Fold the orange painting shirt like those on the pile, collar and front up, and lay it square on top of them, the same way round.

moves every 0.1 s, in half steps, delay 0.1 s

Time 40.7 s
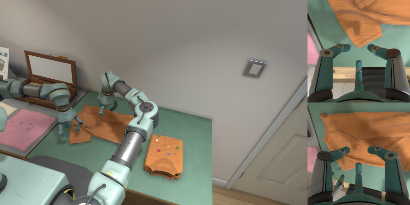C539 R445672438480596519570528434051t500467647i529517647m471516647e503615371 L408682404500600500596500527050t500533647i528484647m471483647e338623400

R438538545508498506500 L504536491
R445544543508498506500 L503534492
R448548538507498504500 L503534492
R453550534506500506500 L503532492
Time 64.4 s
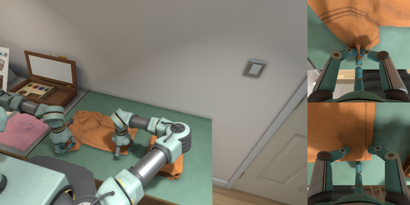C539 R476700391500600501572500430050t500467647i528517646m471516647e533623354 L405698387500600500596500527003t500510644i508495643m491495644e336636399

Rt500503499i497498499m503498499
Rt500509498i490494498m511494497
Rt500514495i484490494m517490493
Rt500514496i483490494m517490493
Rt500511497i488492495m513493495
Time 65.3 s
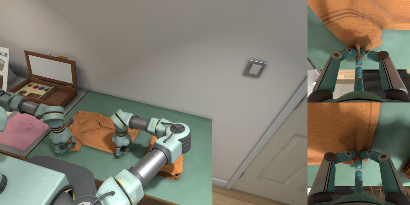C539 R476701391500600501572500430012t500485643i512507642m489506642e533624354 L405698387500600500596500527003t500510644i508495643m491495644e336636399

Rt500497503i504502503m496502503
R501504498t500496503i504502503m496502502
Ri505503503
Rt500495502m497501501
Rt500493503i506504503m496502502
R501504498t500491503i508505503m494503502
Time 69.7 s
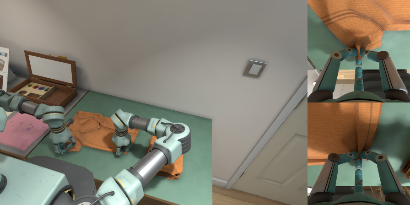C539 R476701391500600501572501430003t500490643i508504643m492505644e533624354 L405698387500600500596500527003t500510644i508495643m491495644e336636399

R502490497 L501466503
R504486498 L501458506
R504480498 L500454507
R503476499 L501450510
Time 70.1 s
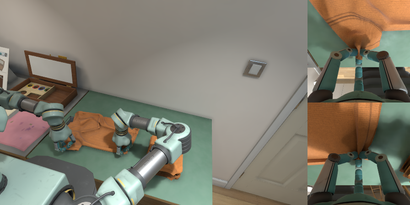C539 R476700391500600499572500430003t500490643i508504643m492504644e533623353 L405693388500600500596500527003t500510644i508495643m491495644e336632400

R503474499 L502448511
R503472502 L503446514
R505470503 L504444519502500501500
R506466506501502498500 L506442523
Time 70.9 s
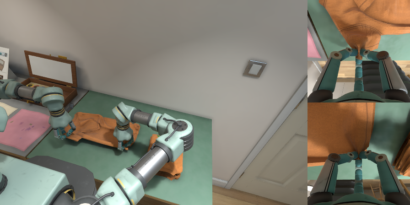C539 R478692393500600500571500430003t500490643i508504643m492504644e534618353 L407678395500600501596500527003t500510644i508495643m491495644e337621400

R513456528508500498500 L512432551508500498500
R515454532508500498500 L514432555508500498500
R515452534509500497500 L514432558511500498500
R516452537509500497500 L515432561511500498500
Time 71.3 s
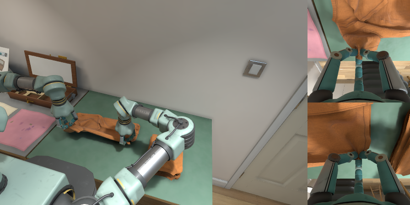C539 R480685398501600504571502430003t500490643i508504643m492504644e533614352 L408667403501600504596498527003t500510644i508495643m491495644e338614399

R515450542511500498500 L515432563511500498500
R517450543511500498500 L516434566512500496500
R518450546512500496500 L516436566512500496500
R518448546512500496500 L515438568512500496500
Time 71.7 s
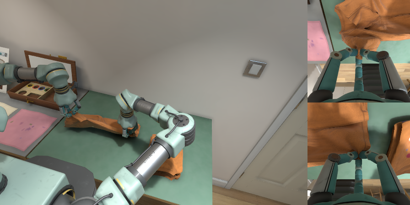C539 R483677406502599510571505430003t500490643i508504643m492504644e532608352 L412656415502599511596495526003t500510644i508495643m491495644e341605399

R520450549512500496500 L515440570514500497500
R522450553515500496500 L518442574515500496500
R521452558517500497500 L520444578517500497500
R523452563518500495500 L518446582518500495500
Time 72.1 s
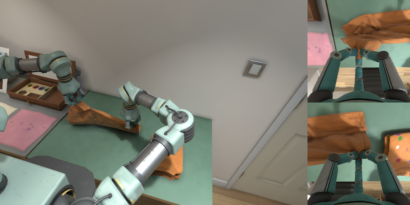C539 R486670413504599516571508431003t500490643i508504643m492504644e531605352 L414648425504599517596492526003t500510644i508495643m491495644e344600398

R523450566519500496500 L519448583519500496500
R524450569521500495500t500509496 L519450583521500495500
R525448567521500495500 L518450582522500496500
R523448566521500495500m513493492 L517448579522500496500
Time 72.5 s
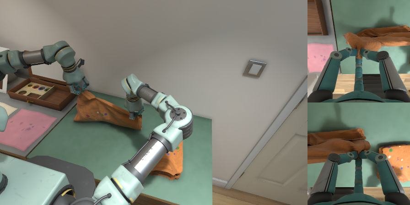C539 R490662425507596527572514432003t500490643i508504643m492504644e528602353 L418639440507596527596486525003t500510644i509495644m492495644e350596398

R521444562521500495500 L516446573522498496500
R519442558521500495500 L516442569521500495500
R518440553521500495500i487493492m514493491 L514438562521500495500
R517436550521500495500 L514434558521500495500e537490498
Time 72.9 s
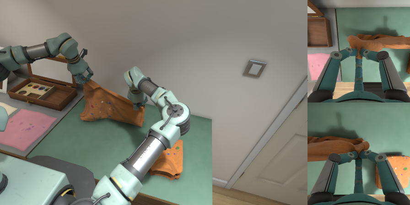C539 R493655435509593536572519433003t500490644i508504643m492504644e526600354 L420632452509593536595482523003t500510644i509495644m492496644e354593398

R517432547522500493500 L512430554522500496500
R516426544522500493500 L512426551522500496500
R512424539521500495500 L510422546521500495500
R511422534521500495500 L509420540521500495500
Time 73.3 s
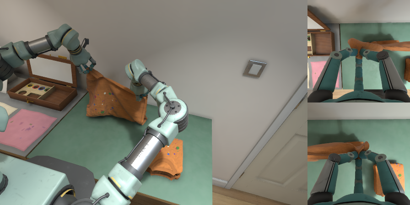C539 R496643444512587547573524436003t500490644i508504643m492504644e523596354 L423620462512587547595476520003t500510644i509496644m492496644e361589396

R508422527519500496500 L504420529521500495500
R505424518518500495500 L504422519519498496500
R503424509515500496500 L501422510518498495500
R501426506515500496500 L501426506515500496500
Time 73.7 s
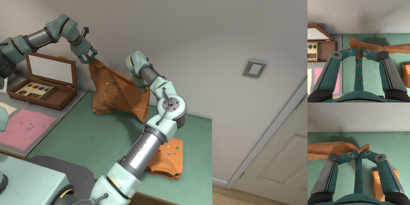C539 R498631449514582556574529439003t500490644i508504643m492504644e522591354 L425607468514581556594471518003t500510644i509496644m492496644e364585394

R502428501514500497500 L499428502514500497500
R502430501512500496500 L500430500512500496500
R502434501512500496500 L500432500512500496500
R500436500509500497500 L498434499511500498500
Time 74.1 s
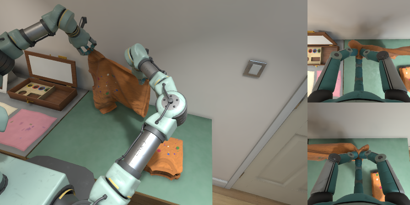C539 R498620450516577562574532441003t500490644i508504643m492504644e521587352 L425596469516577562594468516003t500510644i509496644m492496644e366580392

R498440499509500497500m514493491 L498440499509500497500
R498442499508500498500 L498442499508500498500
R499446497508500498500t500510495 L499448497508500498500
R499450497507500497500 L498450496508500498500
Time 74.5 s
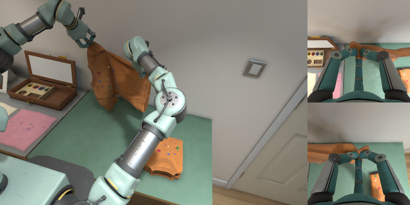C539 R498611451517574565575533443003t500490644i508504643m492504644e520584351 L425588469517574565593466514003t500510644i509496644m492496644e368577390

R499456497507500497500 L498454496
R499460497 L498460496506500499500
R499474497
R499484497 L497484498
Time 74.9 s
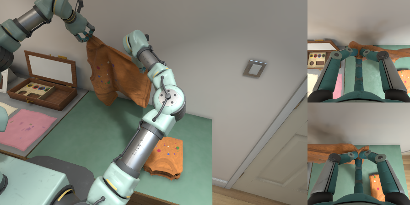C539 R498604451517572568575535444003t500490644i508504643m492504644e518581350 L425580469517571568593465513003t500510644i509496644m492496644e370574387

hold
hold
hold
hold
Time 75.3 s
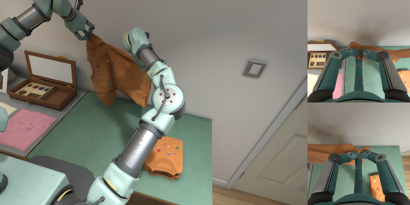C539 R498603451517571568575535444003t500490644i508504643m492504644e518580350 L425579469517571568593465512003t500510644i509496644m492496644e371574387

hold
hold
hold
hold
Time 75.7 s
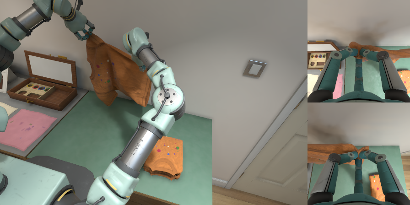C539 R498602451517571568575535444003t500490644i508504643m492504644e518580350 L425579469517571568593465512003t500510644i509496644m492496644e371574387

hold
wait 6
R497498493 L498500492498498499500
R494500487 L497502486
R492500480499502502500 L496504478496498499500
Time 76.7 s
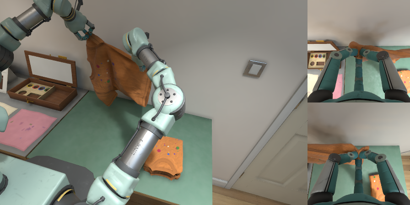C539 R498603450517571568575535444003t500490644i508504643m492504644e518580349 L425579469517571568593465513003t500510644i509496644m492496644e370574387

R488502475496502502500 L495504472494500501500
R486502471494500501500 L495506468494500501500
R484504470492500502500 L496508466492500502500
R483504467492500502500 L496510463492500502500
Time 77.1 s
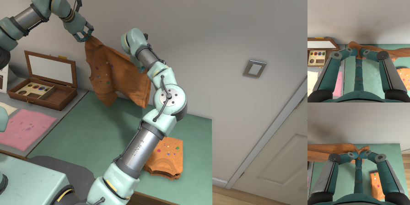C539 R496603446517573566575534443003t500490644i508504643m492504644e519579348 L425581465517573566593466514003t500510644i509496644m492496644e368573387

R482504466491500503500 L497508462492500502500
R482504466492500502500 L497508462492500502500
R482502466492500502500 L496508463492500502500
R483502467492500502500 L495508465492500502500
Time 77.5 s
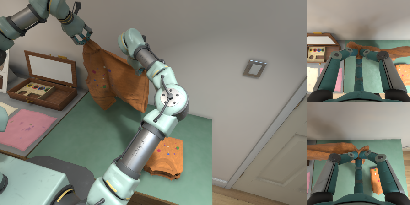C539 R493605441516576562574532441003t500490644i508504643m492504644e519578346 L424583459516576562593468516003t500510644i509496644m492496644e365572386

R484502470492500502500 L495508468492500502500
R486504474493500503500 L497508472493500503500
R489502481494500501500 L498506477494500501500
R493500486496500502500m514492491 L498502484
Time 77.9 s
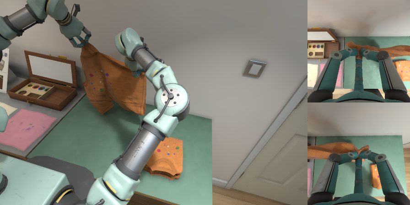C539 R491606437515579559574531440002t500490644i508504643m492504644e520577345 L424584455515579559594469517003t500510644i509496644m492496644e363571386

L498500489497500501500
hold
hold
hold
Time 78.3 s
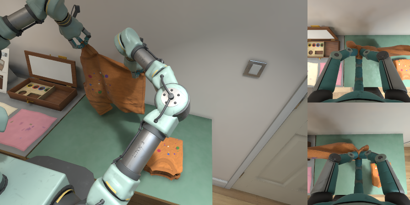C539 R491606437515580558574530440003t500490644i508504643m492504644e520577345 L424585454515580558594470518003t500510644i509496644m492496644e363571385

L499496497
hold
hold
hold
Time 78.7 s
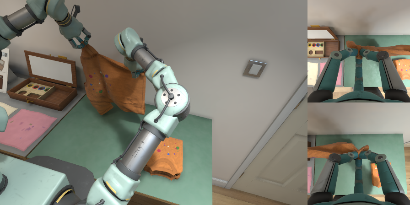C539 R491606437515580558574531440003t500490644i508504643m492504644e520577345 L424585454515580558594470518003t500510644i509496644m492496644e363571385

hold
hold
hold
hold
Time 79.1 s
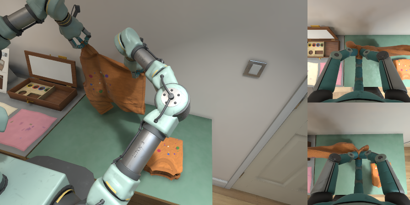C539 R491606437515580558574531440003t500490644i508504643m492504644e520577345 L424585454515580558594470518003t500510644i509496644m492496644e363571385

hold
hold
hold
hold
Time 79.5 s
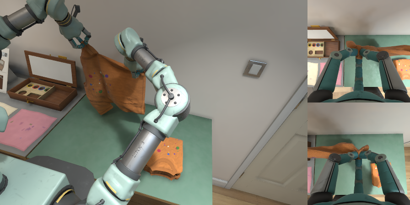C539 R491606437515580558574531440003t500490644i508504643m492504644e520577345 L424585454515580558594470518003t500510644i509496644m492496644e363571385

hold
R499504494 L499504494
R498510492498500499500 L498512492497500501500e499516512
R498518489497500501500 L496520488
R496524488494500501500 L494524487494500501500
R496528485 L494528484494500501500
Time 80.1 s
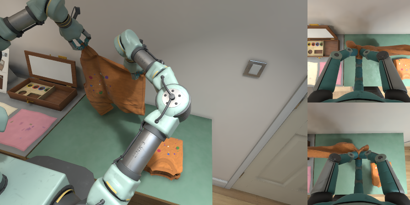C539 R491608436515581557574530439003t500490644i508504643m492504644e521578345 L424587453515581557594470518003t500510644i509496644m492496644e361573387

R493528481494500501500 L495528479494500501500
R494528477493500503500 L494528477494500501500
R493530474492500502500 L493530474492500502500
R493532471492500502500 L493532471492500502500
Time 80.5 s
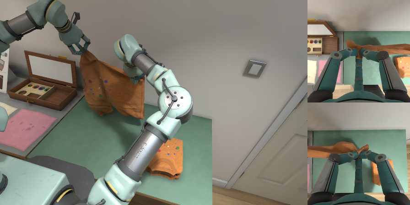C539 R490613433514583555573528438003t500490644i508504643m492504644e523579345 L423592449514583555594472519003t500510644i509496644m492496644e359575388

R491534467491500503500 L491534467489500502500
R490534462491500503500 L490534462489500502500
R489534459489500502500 L489534459489500502500
R487534455489500502500 L490534454491500503500
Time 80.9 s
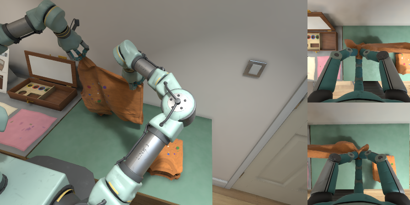C539 R488619428513585551573527437003t500490644i508504643m492504644e524580344 L422598445513585550594474520003t500510644i509496644m492496644e356576388

R488534453489500502500 L486534452489500502500
R487536451488500504500 L487536451488500504500
R487538448488500504500 L487538448486500503500
R487540448486500503500 L487540448488500504500
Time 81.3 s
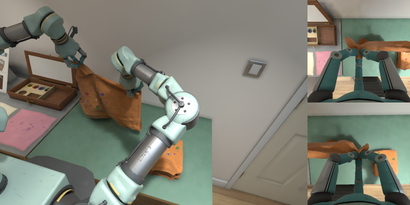C539 R486626420511589545573523435002t500491644i508504643m492504644e528582342 L420604437511589544595477522003t500510644i509496644m492496644e351578389

R487542448486500503500 L487540448486500503500
R486542449486500503500 L487542448486500503500
R486544449485500504500 L487544448486500503500
R486544449485500504500 L487546448485500504500
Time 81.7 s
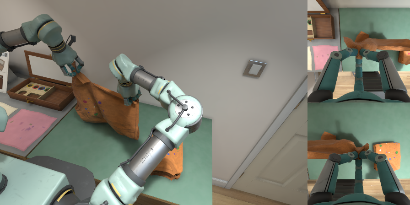C539 R484632413510592539572520434002t500491644i508504643m492504644e529583342 L418611430510592539595480523003t500510644i509496644m492496644e348580389

R487546448485500504500 L487546448485500504500
R487546448485500504500 L487546448485500504500
R487548448485500504500 L487546448485500504500
R487548448485500504500 L487548448485500504500
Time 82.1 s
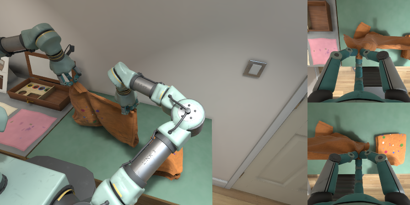C539 R482641404507595530572516432002t500491644i508504643m492504644e532587341 L416620420508595530596484525003t500510644i509495644m492496644e345583391

R487548448485500504500 L487548448483500503500
R487548448485500504500 L487548448483500503500
R485548447486500503500 L487548448486500503500
R485548447486500503500 L485548447486500503500
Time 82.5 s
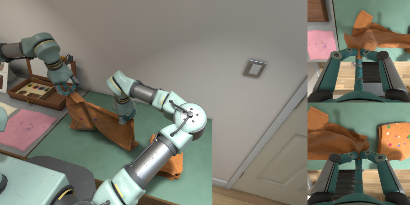C539 R480648396506597523571513431002t500491644i508504643m492504644e534590342 L414627413506597523596488526003t500510644i509495644m492496644e343586392

R487548448486500503500 L485548447486500503500e493538514
R487546448488500504500 L487546448488500504500e493538514
R487546448488500504500 L487546448488500504500
R486546449489500502500 L488544449489500502500
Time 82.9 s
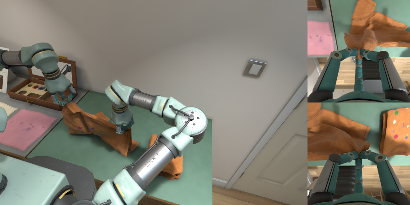C539 R478657387504599516571508430002t500491644i508504643m492504644e536595342 L411636404504599516596492527003t500510644i509495644m492496644e341593394

R486546449489500502500 L488544449489500502500
R487544451492500502500 L488544449491500503500
R487542451492500502500 L487542451492500502500
R488542453492500502500 L487542451492500502500
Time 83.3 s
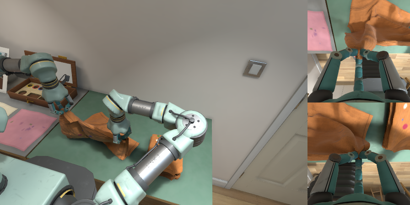C539 R476663380503599511571506430002t500491644i508504643m492504644e537599343 L410642397503599511596494527003t500510644i508495644m492496644e340597396

R488540453492500502500 L488540453492500502500
R488540456493500503500 L488540456492500502500
R488538456493500503500 L488538456492500502500
R489536459493500503500 L490536457
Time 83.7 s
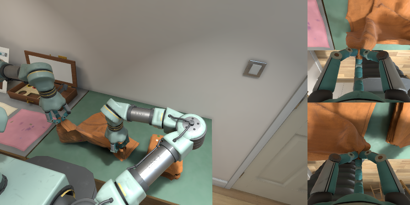C539 R474671372501600506571504430002t500491644i508504643m492504644e538604344 L408650389502600506596497527003t500510644i508495644m492496644e339603397

R491534460494500501500 L491534460494500501500
R490532462494500501500 L491532463494500501500
R490530464494500501500 L490530464494500501500
R491528467 L492528466494500501500
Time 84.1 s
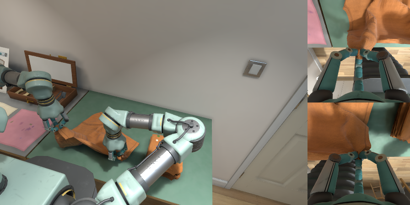C539 R472677367501600503571502430002t500491644i508504643m492504644e538608345 L406656383501600503596498527003t500510644i508495644m492496644e339608398

R492526468496500502500 L492526468
R493524471 L493524471497500501500
R493522474497500501500 L493522474497500501500
R494518477 L494518477
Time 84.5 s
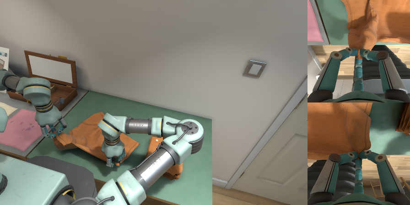C539 R471681362500600502571501430002t500491644i508504643m492504644e539611346 L405660379501600501596499528003t500510644i508495644m492496644e339611399

R495516479497500501500 L495516479497500501500
R496510485 L496510485
hold
hold
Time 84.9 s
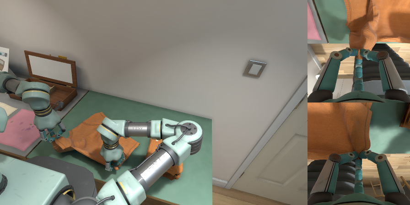C539 R471683360500600500571500430002t500491644i508504643m492504644e539613346 L405662376501600500596499528003t500510644i508495644m492496644e339613400

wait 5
R498496499 L499496497
R501488503501498498500 L501490503502500501500
R502478508 L502482508
R503468517 L503474517503502502500
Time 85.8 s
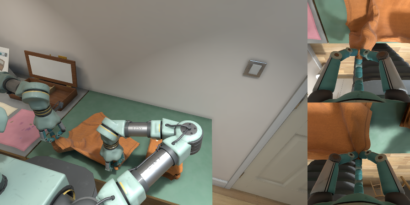C539 R471682360500600500571500430002t500491644i508504643m492504644e538612346 L405661377500600500596500527003t500510644i508495644m492496644e339612400

R504462522503498499500 L504466522503502499500
R505456525503500499500 L507460526
R506450531504500498500 L506456531504500498500
R507444533504500498500 L507452533506500499500
